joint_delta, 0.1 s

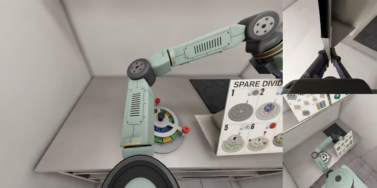R joints -3 106 65 92 53 62 -19, 482 -519 316, -35 -73 -59, 86 0 -51, 3. Torso joints 595. Base. Camera 239 -2 510, 73 -2 -68, -2 -100 0

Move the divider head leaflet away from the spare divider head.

R490477520530513480503497 B500500500
